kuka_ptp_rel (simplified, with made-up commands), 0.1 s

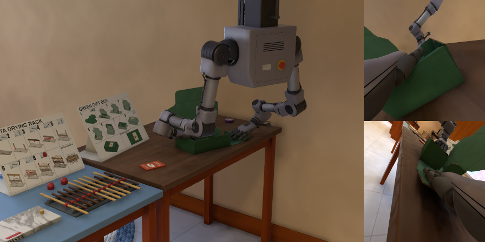R joints 0 19 81 70 -79 -93, 376 -254 763, 5 22 -97, 15 96 23, 31, tips 56 104 74, 30 144 96, 5 156 99, -20 145 97, -44 122 85. L joints 3 4 87 65 -89 -88, 392 102 816, 1 -41 -91, -4 91 -41, 0, tips 52 -105 75, 20 -34 103, 5 -50 118, -14 -87 125, -29 -50 105. Torso joints 551. Base. Camera -1662 1582 1707, 79 -55 -28, -57 -82 0

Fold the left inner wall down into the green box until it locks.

R: PTP_REL {A1 0.04, A2 0.11, A3 -0.04, A4 0.07, A5 -0.01, A6 -0.02}
R: GRIP(15.8)
R: SET_thumb({thumb_x 2.3, thumb_y -0.1, thumb_z 0.0})
L: PTP_REL {A1 -0.22, A2 -0.78, A3 1.22, A4 -0.77, A5 -0.33, A6 0.95}
